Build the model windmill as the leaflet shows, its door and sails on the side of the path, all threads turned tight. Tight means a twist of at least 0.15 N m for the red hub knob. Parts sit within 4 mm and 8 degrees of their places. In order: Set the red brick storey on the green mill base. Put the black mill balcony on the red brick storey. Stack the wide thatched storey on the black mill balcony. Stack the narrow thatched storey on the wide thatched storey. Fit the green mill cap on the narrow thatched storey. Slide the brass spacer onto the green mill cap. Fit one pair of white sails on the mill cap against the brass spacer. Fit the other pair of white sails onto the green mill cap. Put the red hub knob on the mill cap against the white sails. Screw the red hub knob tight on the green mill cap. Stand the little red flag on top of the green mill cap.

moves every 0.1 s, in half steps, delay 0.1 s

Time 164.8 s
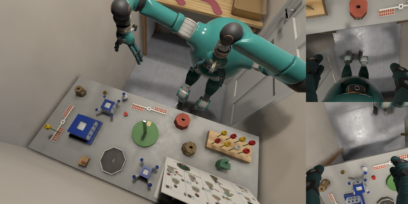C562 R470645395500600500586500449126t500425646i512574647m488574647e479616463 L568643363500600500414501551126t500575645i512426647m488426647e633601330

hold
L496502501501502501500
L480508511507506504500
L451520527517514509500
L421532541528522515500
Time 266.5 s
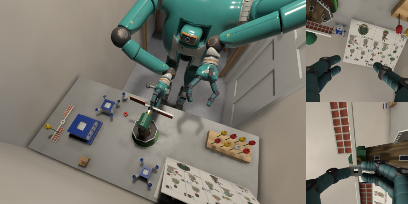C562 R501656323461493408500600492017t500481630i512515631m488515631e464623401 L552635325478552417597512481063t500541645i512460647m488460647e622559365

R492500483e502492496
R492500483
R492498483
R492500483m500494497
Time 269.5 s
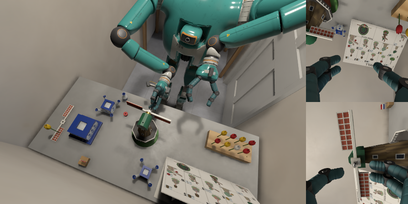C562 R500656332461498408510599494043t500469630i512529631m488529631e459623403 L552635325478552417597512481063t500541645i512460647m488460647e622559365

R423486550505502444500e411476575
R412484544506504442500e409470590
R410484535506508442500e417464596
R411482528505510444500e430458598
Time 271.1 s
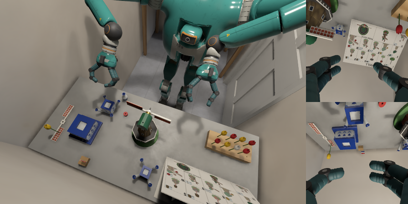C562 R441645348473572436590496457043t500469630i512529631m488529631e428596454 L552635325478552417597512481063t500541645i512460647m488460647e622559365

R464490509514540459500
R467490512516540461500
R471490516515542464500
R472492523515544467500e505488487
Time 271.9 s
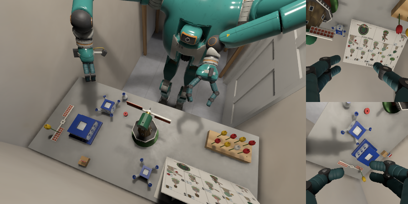C562 R427641360488595472529477407043t500469630i512529631m488529631e429593450 L552635325478552417597512481063t500541645i512460647m488460647e622559365

R476494568521548478500
R477494578521548481500
R479496586522544485500
R480496587519538488500
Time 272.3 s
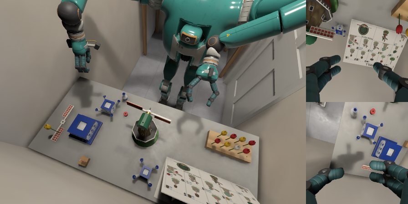C562 R423640374495599488495488401043t500469630i512529631m488529631e428591456 L552635325478552417597512481063t500541645i512460647m488460647e622559365

R482498580516530491500
R485498566513522493500
R492498538507512496500
R497500511503504500500
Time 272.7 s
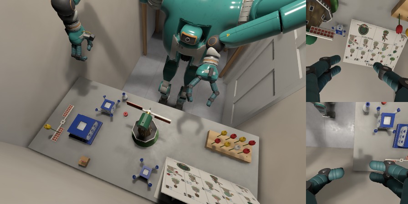C562 R419639391500600499474499404043t500469630i512529631m488529631e428590465 L552635325478552417597512481063t500541645i512460647m488460647e622559365

hold
hold
B501500501
B505497508
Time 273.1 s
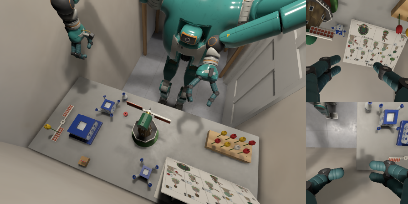C562 R419639391500600500474500404043t500469630i512529631m488529631e428590464 L552635325478552417597512481063t500541645i512460647m488460647e622559365

B514492522
B524487537
R495506494501500499500 B533482550
B539479560
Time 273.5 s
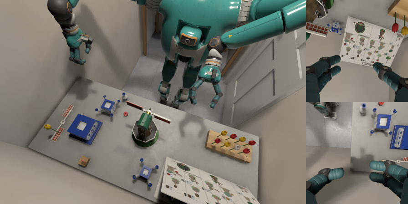C562 R419639369500600500484500401043t500469630i512529631m488529631e420590443 L558635318486552415599512491063t500541645i512460647m488460647e623559364

B543477567
B545477570
B544478569
B541479564
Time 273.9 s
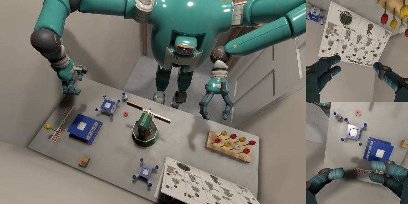C562 R425639325500600500505500400043t500469630i512529631m488529631e411590397 L571635303504552415598512512063t500541645i512460647m488460647e626559362

B536481555
B528485544
B518490530
B509495514
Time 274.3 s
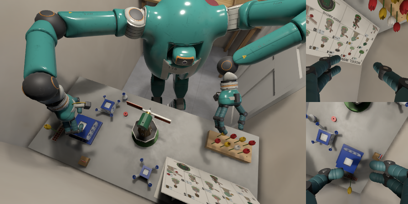C562 R434640296500600501518501402043t500469630i512529631m488529631e410590366 L582636295516552416596512526063t500541645i512460647m488460647e628559362

hold
hold
hold
hold
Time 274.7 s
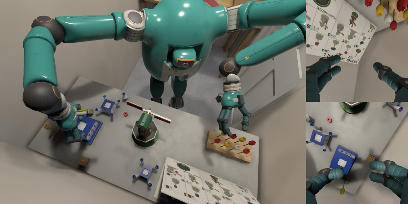C562 R435639296500600500519500402043t500469630i512529631m488529631e410590366 L582635296516552416596512526063t500541645i512460647m488460647e628559362

hold
hold
hold
R474508505
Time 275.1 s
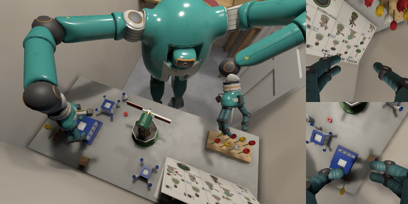C562 R434639296500600500519500402043t500469630i512529631m488529631e410590365 L582635295516552416596512526063t500541645i512460647m488460647e628559362

R447520508
R426530511
R410536515
R399546518
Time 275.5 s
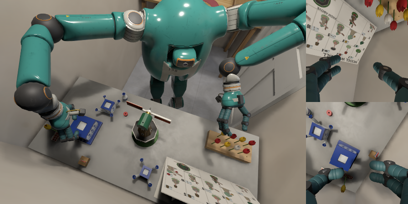C562 R419645298500600500519500402043t500469630i512529631m488529631e406591371 L582635295516552416596512526063t500541645i512460647m488460647e628559362

R393556520
R393560520
R396560520
R405552518
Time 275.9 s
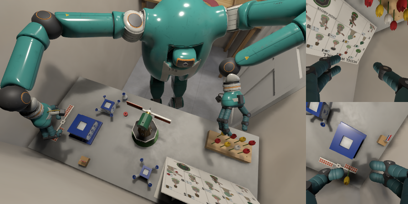C562 R396658303500600500519500402043t500469630i512529631m488529631e404593376 L582635295516552416596512526063t500541645i512460647m488460647e628559362

R412542517
R423534514
R436528510499500501500
R453524508
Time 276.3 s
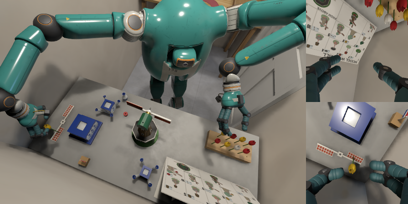C562 R379666306500600500519500402043t500469630i512529631m488529631e404596375 L582635295516552416596512526063t500541645i512460647m488460647e628559362

R464522506
R481514504
hold
hold
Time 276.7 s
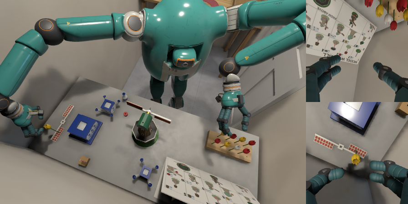C562 R374669307500600500519500402043t500469630i512529631m488529631e404598374 L582635295516552416596512526063t500541645i512460647m488460647e628559362

hold
hold
R500518503
R501538507
R503548506e500506497
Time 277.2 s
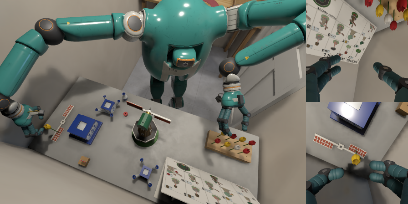C562 R374673308500600500519500402043t500469630i512529631m488529631e403599375 L582635295516552416596512526063t500541645i512460647m488460647e628559362

R501548501
R500540497
R499532501
R500516500
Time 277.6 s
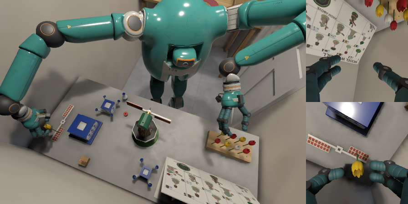C562 R374681308500600500519500402043t500469630i512529631m488529631e404601373 L582635295516552416596512526063t500541645i512460647m488460647e628559362

R500504500
R500500500
hold
Rt500506500i500496500m500496500
Ri500495500m500495500
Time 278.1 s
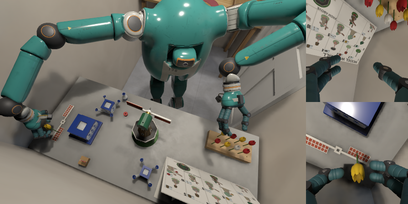C562 R374682308500600500519500402043t500469630i512529631m488529631e404601373 L582635295516552416596512526063t500541645i512460647m488460647e628559362

Ri500495500m500495500
Rt500503500i500495500m500495500
Ri500495500m500495500
Rt500502500i500495500m500495500
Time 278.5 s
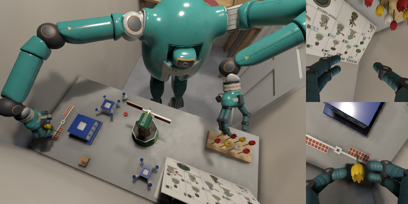C562 R374682308500600500519500402031t500475630i512523631m488523631e404601373 L582635295516552416596512526063t500541645i512460647m488460647e628559362

Rt500503500i500495500m500495500
Rt500503500i500495500m500495500
Rt500504499i500495500m500495500
Rt500504499i500495500m500495500
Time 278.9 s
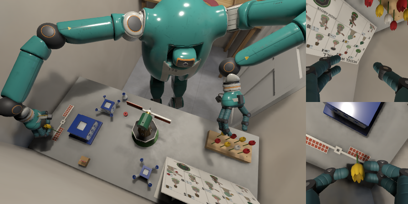C562 R374682308500600500519500402022t500479630i512517631m488517631e404601373 L582635295516552416596512526063t500541645i512460647m488460647e628559362

Rt500504500i500499500m500495500
Rt500504500m500495500
Rt500500499i500498499m500499499
hold
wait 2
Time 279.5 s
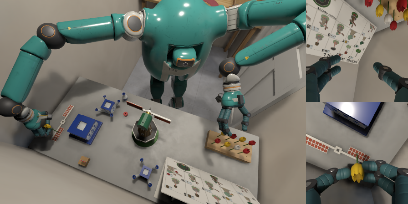C562 R374682308500600500519500402018t500480629i512516631m488515630e404601373 L582635295516552416596512526063t500541645i512460647m488460647e628559362

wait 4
R499488501
R499478501
R492476500
R483484499t500501500i500497499m500499500
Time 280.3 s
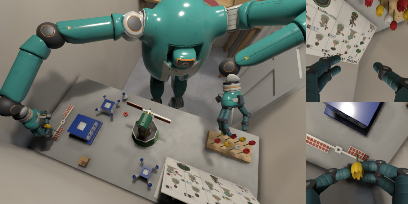C562 R374679308500600500519500402018t500481629i512516631m488514630e404600373 L582635295516552416596512526063t500541645i512460647m488460647e628558362

R475492499m500499500
R466498499
R463502499
R468504497
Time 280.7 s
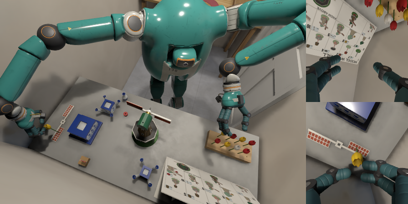C562 R368678307500600500519500402016t500481629i512515631m488513630e405603370 L582635295516552416596512526063t500541645i512460647m488460647e628559362

R477508496t500501500i500498499m500499500
R487516498t500503501i500497500m500497501
R494522500t500505501i500495500m500496501
R497522500t500505500m500495500
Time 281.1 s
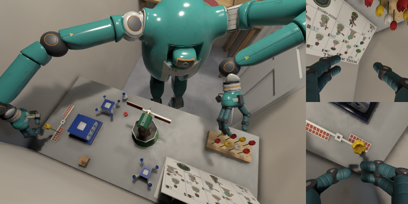C562 R364681307500600500519500402010t500484629i512511630m488511631e406607367 L582635295516552416596512526063t500541645i512460647m488460647e628559362

Rt500505500i500495500m500495500
Rt500504500i500495500m500495500
R500500500t500504500i500495500m500496500
Rt500504500i500497500m500497500
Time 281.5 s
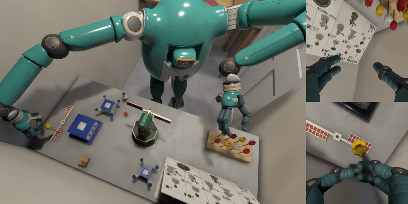C562 R364683307500600500519500402001t500489630i512506631m488506631e406608366 L582635295516552416596512526063t500541645i512460647m488460647e628558362

R499496499t500497500i500507500m500507500
R496476493500494500500t500488500i500516500m500516500
R493454487500486500500t500480501i500522500m500522500
R495434483500474500500i500518500m500518500
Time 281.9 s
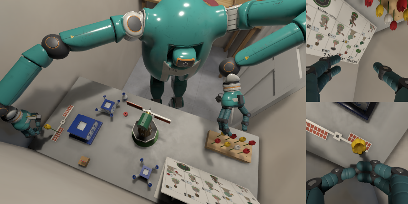C562 R363677305500600500524500403020t500480630i512517631m488518631e407607365 L582635295516552416596512526063t500541645i512460647m488460647e628559362

R503424483500464500500
R520436498500458500500t500496500
R536454518500456500500
R545474537500454500500
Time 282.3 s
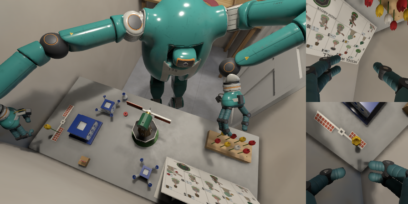C562 R367664305500600500552500414041t500470630i512528631m488528631e406600369 L582635295516552416596512526063t500541645i512460647m488460647e628559362

R553496554500452500500t500500499
R551522564500450500500
R539554568501448499500
R518578560501452499500
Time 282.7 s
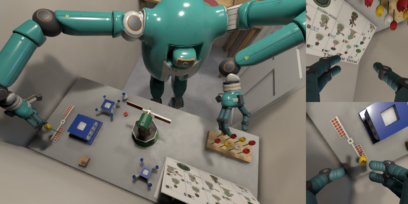C562 R377668318499600500580501440041t500470629i512528631m488529631e402591386 L582635295516552416596512526063t500541645i512460647m488460647e628559362

R497588541501462499500
R485586522499474499500
R485580511499482499500
R488566505500488500500
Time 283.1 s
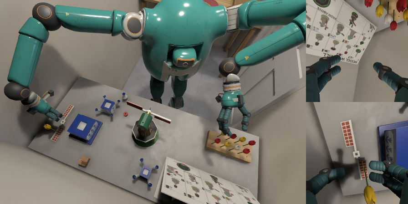C562 R375685324500600500591500458041t500470629i512528631m488529631e401594386 L582635295516552416596512526063t500541645i512460647m488460647e628559362

R493554501501492501500
R497540500
R500520500500498500500
R500504500
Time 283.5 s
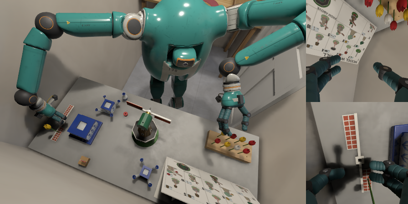C562 R374696325500600501593500463041t500470629i512528631m488529631e401598383 L582635295516552416596512526063t500541645i512460647m488460647e628559362

hold
hold
R500520500
R501542499e502518482 Le500500500
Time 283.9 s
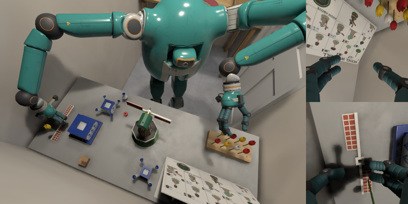C562 R374697325500600500593500463041t500470629i512528631m488529631e401599382 L582635295516552416596512526063t500541645i512460647m488460647e628558362

R501550499
R502546496
R501540501
R501528501
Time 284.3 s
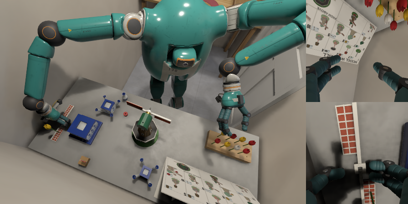C562 R375707324500600501593500463041t500470629i512528631m488529631e401605378 L582635295516552416596512526063t500541645i512460647m488460647e628559362

R500514500
hold
hold
hold
R500504500t500504501i500497501m500496501
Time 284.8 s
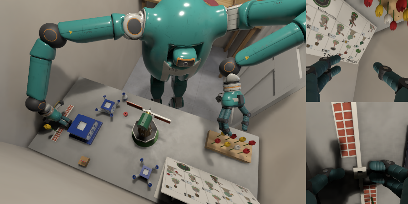C562 R375708325500600500593500463041t500470629i512528630m488528630e401605378 L582635295516552416596512526063t500541645i512460647m488460647e628559362

R499502499t500505501i500496501
Ri500496501m500496501
R501502499t500503500i500495500m500495500
Rt500502500i500495500m500495500
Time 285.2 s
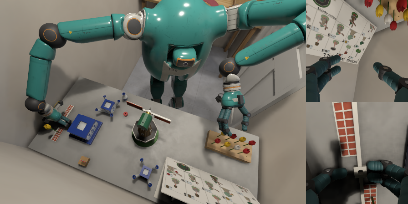C562 R375708324500600500593500463032t500475630i512524630m488524631e401605378 L582635295516552416596512526063t500541645i512460647m488460647e628559362

R500502500t500502500i500495500m500495500
Rt500503500i500495500m500495500
Rt500503500i500495500m500495500
Rt500503500i500495500m500495500
